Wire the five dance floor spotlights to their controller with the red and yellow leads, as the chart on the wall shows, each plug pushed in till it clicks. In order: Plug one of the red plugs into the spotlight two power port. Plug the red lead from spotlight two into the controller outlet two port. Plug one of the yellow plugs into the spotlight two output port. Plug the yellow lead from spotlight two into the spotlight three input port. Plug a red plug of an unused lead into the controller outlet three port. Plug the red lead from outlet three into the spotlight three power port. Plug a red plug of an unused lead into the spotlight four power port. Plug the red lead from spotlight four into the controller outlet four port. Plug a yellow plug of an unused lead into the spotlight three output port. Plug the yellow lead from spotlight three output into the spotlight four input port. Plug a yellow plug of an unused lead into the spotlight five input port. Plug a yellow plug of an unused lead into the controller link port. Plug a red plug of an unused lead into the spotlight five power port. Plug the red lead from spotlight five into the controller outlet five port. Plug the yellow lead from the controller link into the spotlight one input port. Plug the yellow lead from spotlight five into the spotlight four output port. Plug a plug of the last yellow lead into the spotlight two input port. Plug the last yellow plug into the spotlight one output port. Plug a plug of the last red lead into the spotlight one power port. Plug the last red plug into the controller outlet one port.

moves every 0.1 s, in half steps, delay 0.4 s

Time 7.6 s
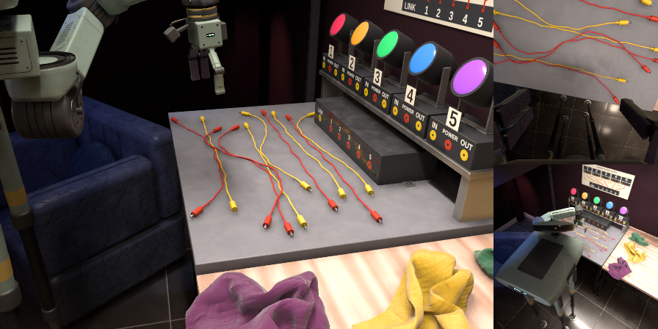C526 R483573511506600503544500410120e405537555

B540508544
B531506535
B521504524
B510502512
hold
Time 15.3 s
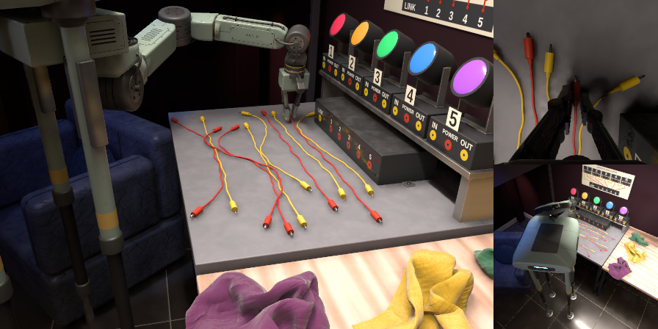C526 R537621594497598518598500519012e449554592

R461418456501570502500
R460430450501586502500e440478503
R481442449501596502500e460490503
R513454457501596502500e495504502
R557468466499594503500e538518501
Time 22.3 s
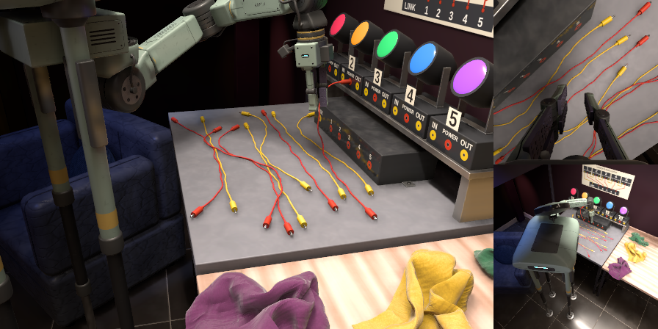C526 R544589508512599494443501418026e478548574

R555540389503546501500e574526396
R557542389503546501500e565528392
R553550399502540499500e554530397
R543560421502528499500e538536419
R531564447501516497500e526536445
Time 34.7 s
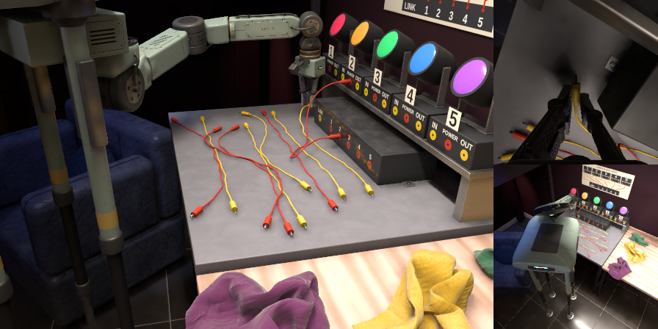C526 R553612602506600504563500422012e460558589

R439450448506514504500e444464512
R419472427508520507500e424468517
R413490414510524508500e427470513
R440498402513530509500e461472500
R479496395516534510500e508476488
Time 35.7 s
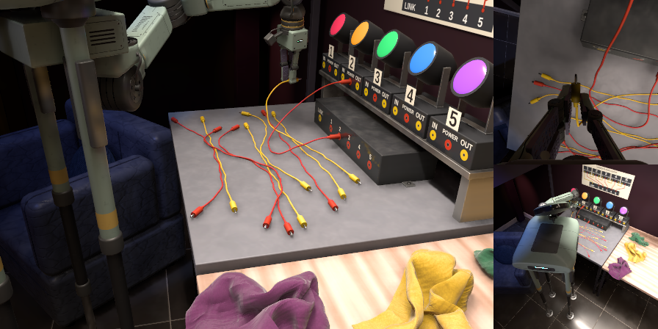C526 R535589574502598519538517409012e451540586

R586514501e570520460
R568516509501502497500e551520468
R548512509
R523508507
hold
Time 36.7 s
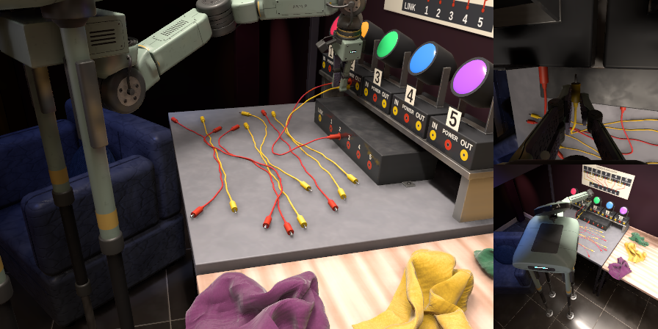C526 R570591565503596527520526405012e481544570

R512500501
R512500503
R512500503
R512500503
R512500501
R512500501
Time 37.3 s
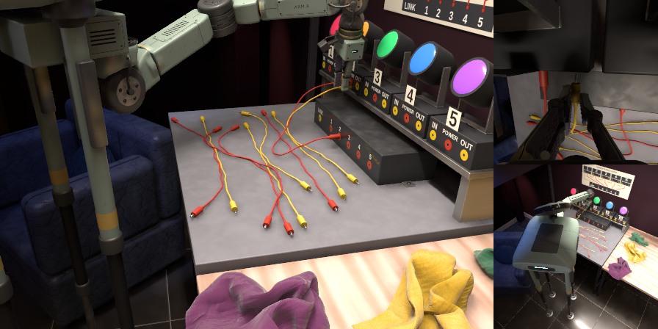C526 R571591565503596527520526405012e482544569

R512500503
R514500502501502497500
R517500503
R519502503
R520502504502500495500
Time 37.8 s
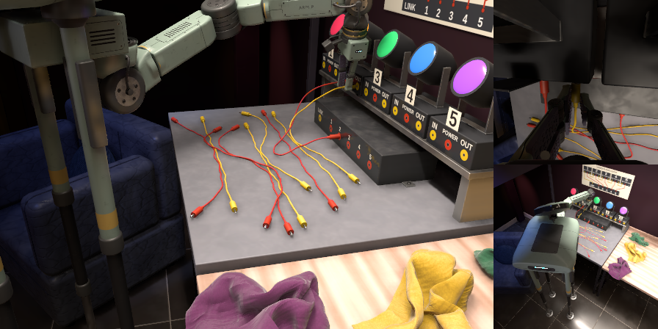C526 R574591566502596527520526405012e485545566

R519502503
hold
hold
R507502501
R500502500500502496514
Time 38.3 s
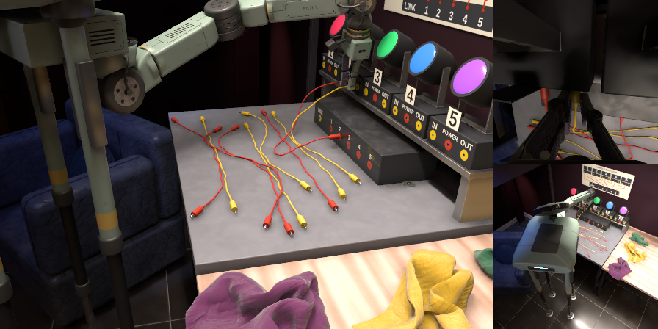C526 R576591566502596527520526405012e487546564

R497502499
hold
hold
R498498501
R489490494
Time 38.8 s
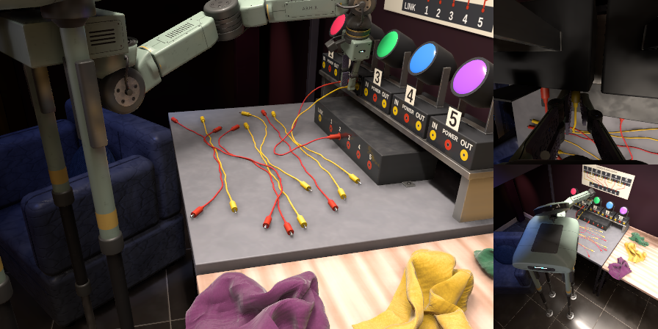C526 R576591566503596527520526406013e486546565

R473478488e475476513
R454468477499504498500
R440466464497510499500
R430480437496524500500e443478534
R424494414492538501500e441484535
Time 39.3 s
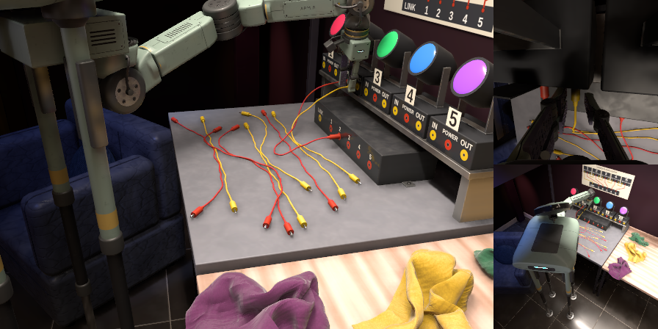C526 R575591566504596527520526405026e485545566

R417504399490548502500e446494535
R417506393488554503500e458506532
R425512387489560505500e477512521
R442516381488564508500e500522511
R474526378487570510500e535534495
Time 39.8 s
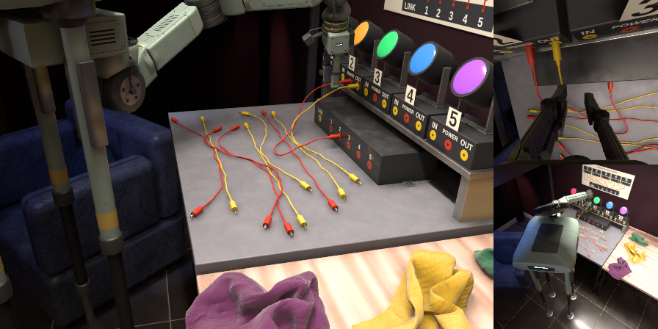C526 R557585551510597523500523403026e469538576

R505534375487578510500e564544478
R544542388488576512500e588546456
R571546400490572511500e598552440
R582552415492564510500e594550431
R578560425495554509500e583548427
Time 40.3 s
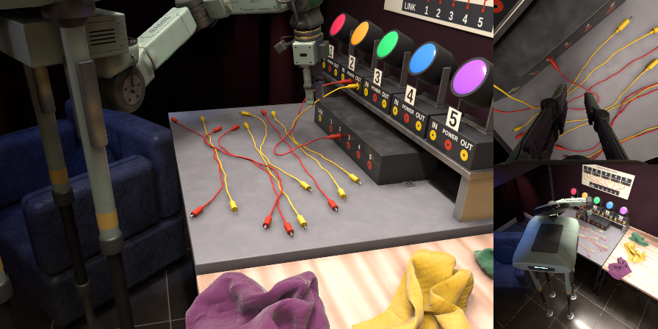C526 R543589521513599506446513417026e472545577

R560572444496536506500e562550443
R537580466498518501500e533548472
R521572484e517534488
R512550492e505520498
R505526496e505514498
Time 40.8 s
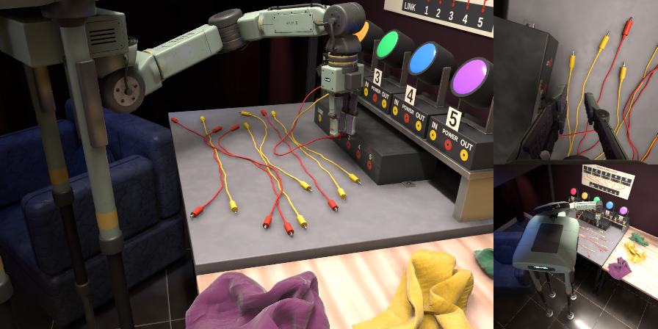C526 R559601498504600495410501457026e492555563

hold
hold
hold
hold
R503510501500502500500
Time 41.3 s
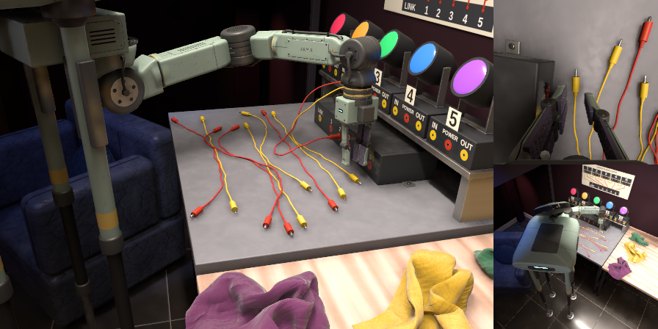C526 R564616493502600494406500465026e497563558

R503522501
R504532498500502500500
R501534497500502500500
R500530500500502500500
R501524502500502500474
R500514500
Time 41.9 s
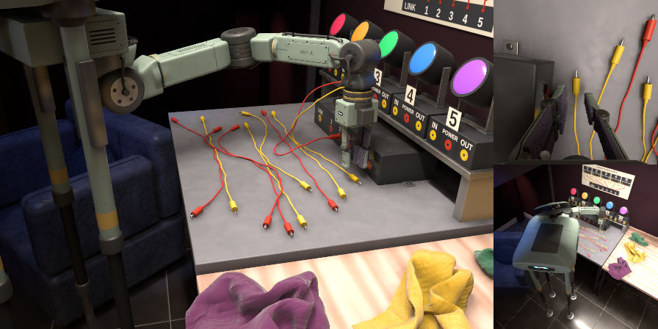C526 R565618493503600494406500465026e497564559

hold
hold
hold
hold
R500496500
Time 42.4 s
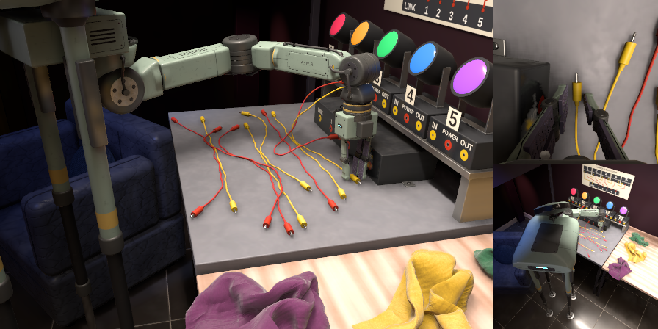C526 R565625493502600494406500467021e497568559

R500482500e499484498
R500462500e500474496
R500438500e497468497
R498420501500498500500e498462495
R494412505501494502500e492456497
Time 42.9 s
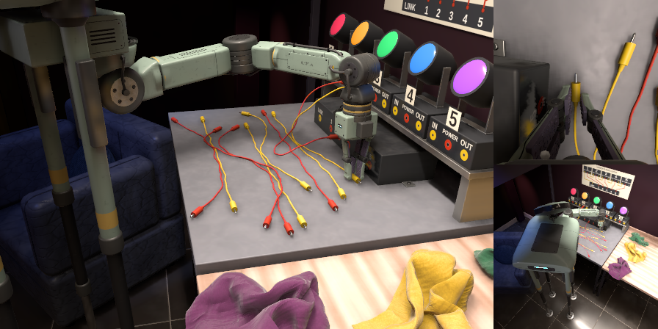C526 R565625493502600493406500467012e497567559

R482412515499486503500e485458507
R454424538496466506500e462462537
R425442562493446510500e437466566
R410456582492432510500e415474584
R413462594490424511500e400482589
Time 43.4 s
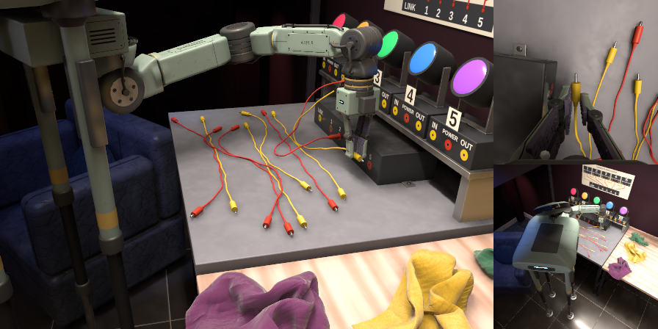C526 R564609493503600494406500465012e497559558

R442470610486416513500e403490577
R479474624485412511500e413494559
R521480629484414509500e437498540
R552486621486422504500e467500519
R572494612489432500500e494502505
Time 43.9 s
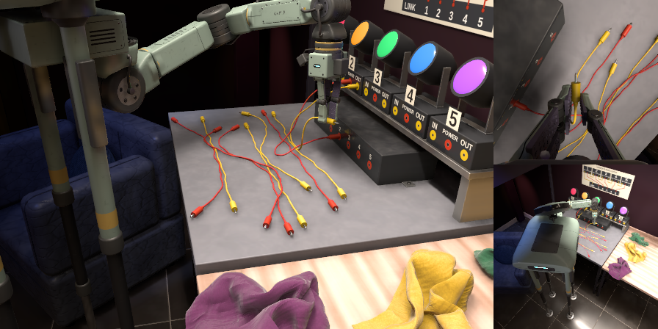C526 R547593510501599488434492425012e479551575

R578500601491440500500e509504496
R582506575495458498500e532508483
R582514546498478496500e549510473
R572518523501492497500e550510469
R551514512
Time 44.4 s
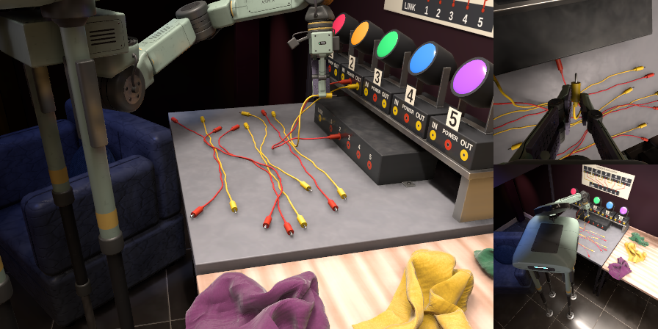C526 R555588544508597477505476403012e467551583

R527508506
hold
hold
hold
hold
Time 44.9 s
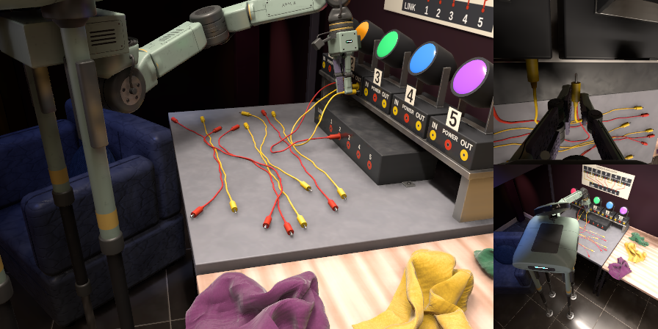C526 R571591553512596476520474406012e476553578

R504500500
R509500500
R511500500
R512500501
R512500503
R512500501
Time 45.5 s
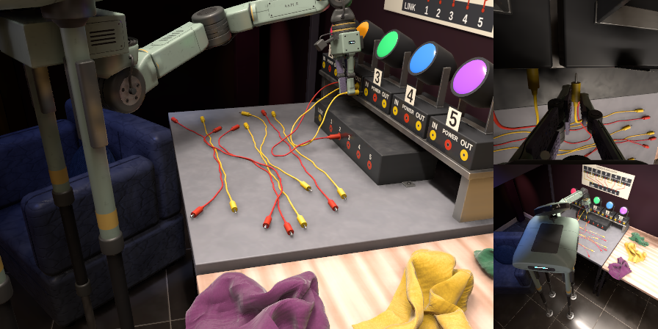C526 R572591553513596476520474405012e477553577

R512500501
R512500503
R514500502501500497500
R516500502
R517500503
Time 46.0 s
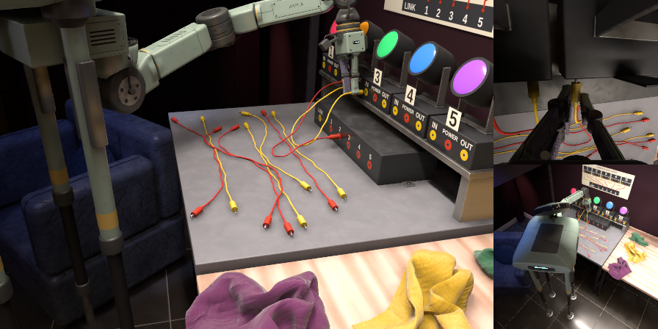C526 R575591554513596476520474405012e480554574

R521500504500498496500
R523500503
R521500504
hold
hold
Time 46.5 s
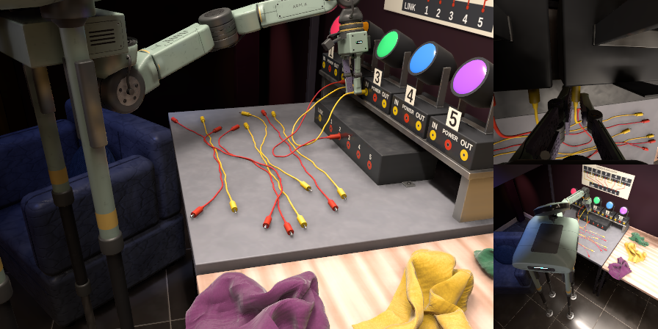C526 R577591554512597477519475405012e483554572

R509502500
R500502500501500493514
R499502498499500494500
R499500498
hold
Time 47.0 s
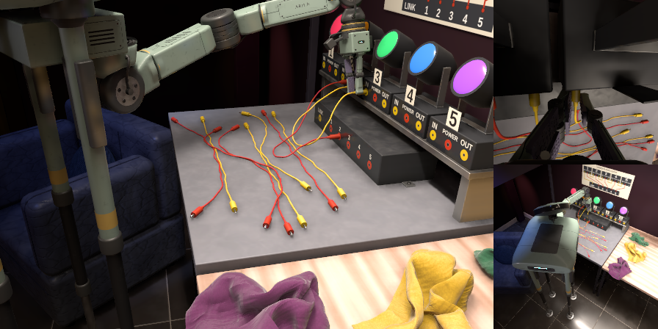C526 R578591554511597477520475405012e484554571

R496498502
R487492501
R473480499e474484516
R455470494500502500500e462476524
R442468484503508501500
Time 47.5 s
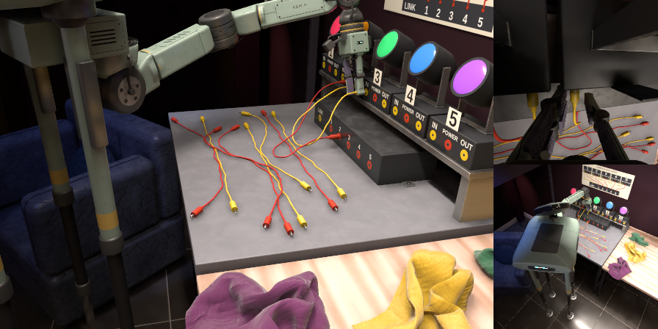C526 R578591554514596476519474405026e482554573

R437478454503522501500
R435490420505536502500e475490513
R435502400508546503500e489492505
R435504389508552503500e497494499
R436508388507552501500e508498494
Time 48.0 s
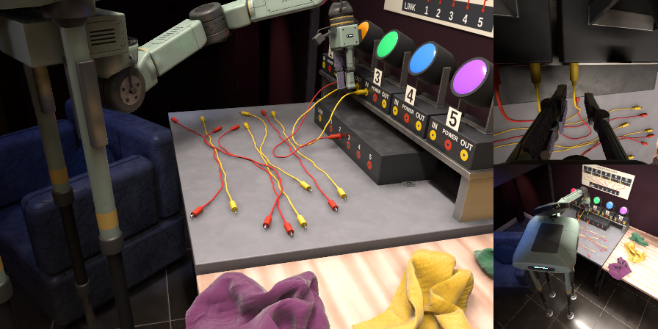C526 R568585552514596477516475404026e472550579

R440510387506552499500e517498488
R447516383508554499500e530500478
R456522382508558499500e542500468
R467530379508562499500
R481536379507564497500
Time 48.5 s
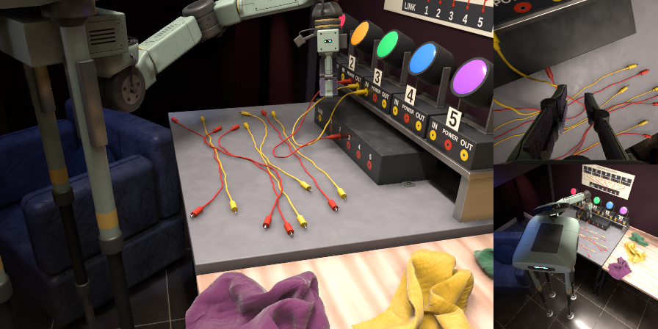C526 R551586525505598481475483405026e472548579

R495546377508566494500
R509552384507566492500e573518428
R516554390505564491500e566520427
R519558395503560492500e559526427
R517566411503546492500
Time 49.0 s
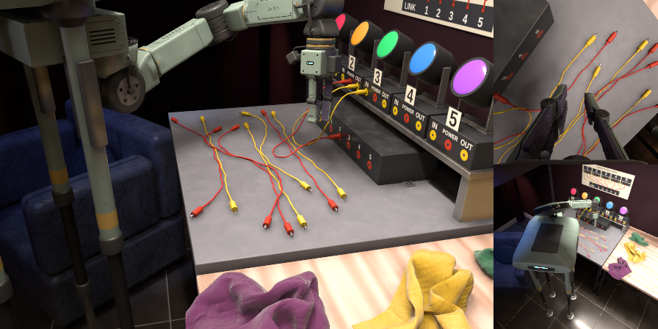C526 R542592497499599487433490427026e483550570

R515568432501530493500
R510556458500516496500
R505542478
R503522492
hold
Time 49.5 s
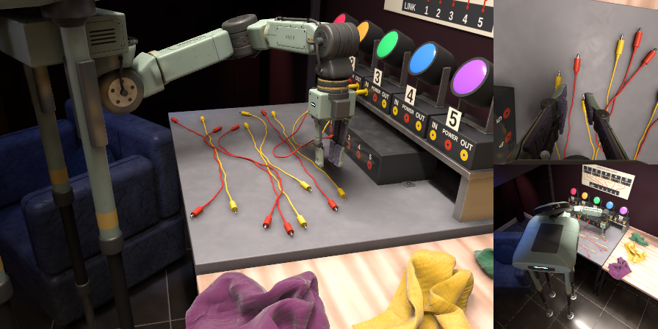C526 R545609467501600494403499475026e502558549

hold
hold
R502510499
R501522497
R501532497498502501500e502508499
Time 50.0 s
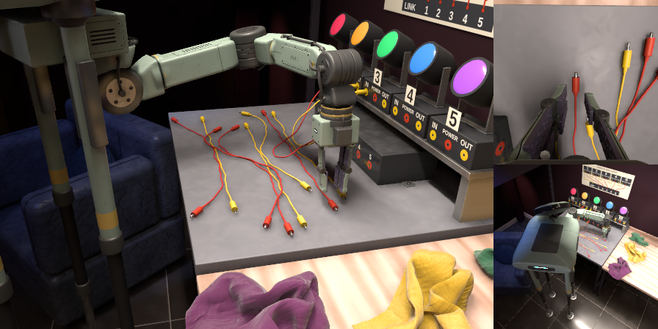C526 R546616463502600494402500479026e503561547

R502534499e501510502
R503530501
R500522500500500500474
R500514500
hold
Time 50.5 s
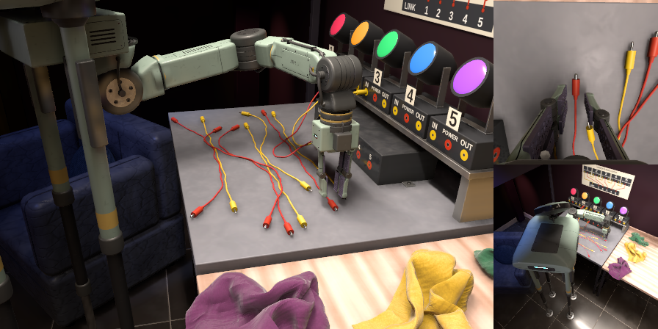C526 R546621462501600493402500480026e504563547

hold
hold
hold
R500496500
R500482500
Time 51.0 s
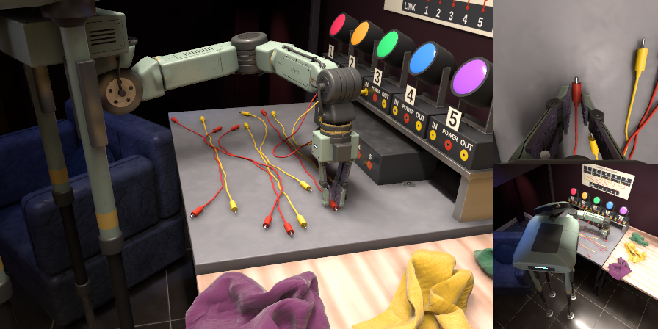C526 R547625462501600493402500480013e504565547

R499462503500498500500
R497438512500488500500
R494418531500474500500e479454522
R486422566500448500500e459446551
R476434598500424500500e440450575
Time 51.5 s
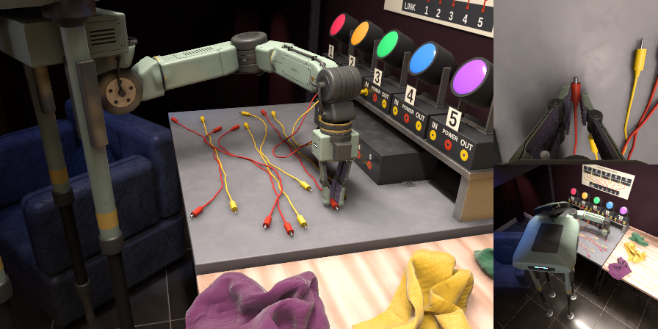C526 R547623463501600493402500480012e504564547

R476452618500410500500e427458586
R479466624501404502500e421462582
R481484629499398503500e417466575
R486500629501398502500e419476567
R496518627500404500500e426486555
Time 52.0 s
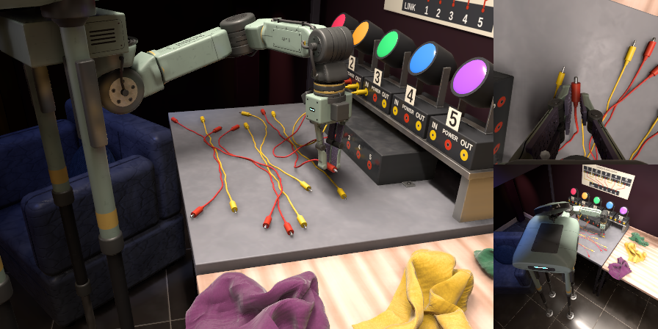C526 R543605478505600494420501441012e492552561

R508530615500412500500e442496542
R530542590500434500500e473508523
R550548557502464499500e510520502
R565552532502484499500e532526488
R563550518
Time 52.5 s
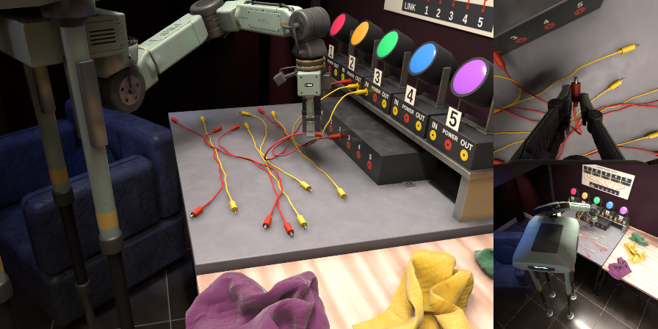C526 R540604511508600499496500400012e472546578

R553540511
R540530506
R522516501
hold
hold
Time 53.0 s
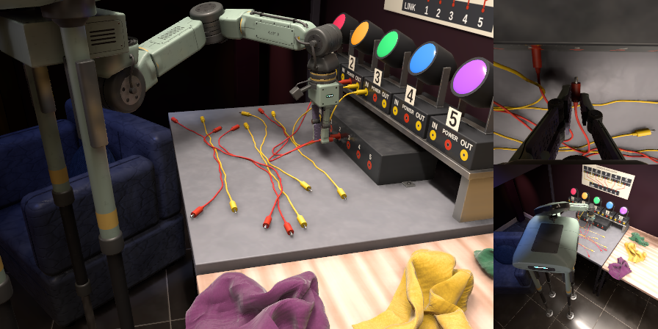C526 R552615523507600501521500402012e476552577

hold
hold
hold
R503498501
R505498502
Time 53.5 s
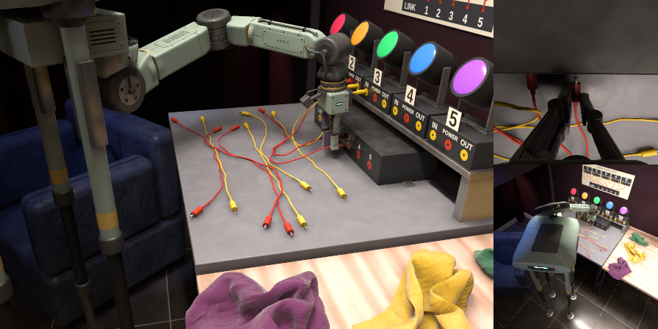C526 R558619524508600502520500402012e479555575

R510500502
R510500502
R510500502
R512500501
R512500503
R512500503
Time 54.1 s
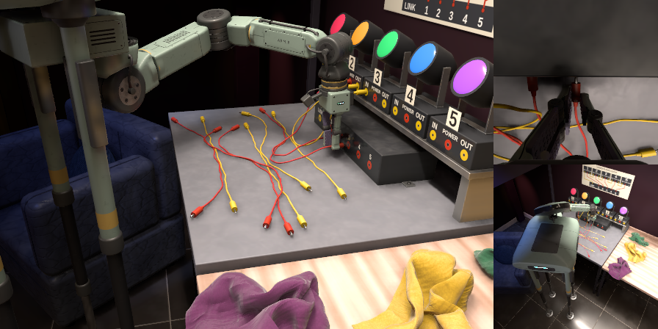C526 R559619524508600501520500402012e480555575

R515500504501500497500
R517500503
R521500504
R524500505
R522500505501500493500
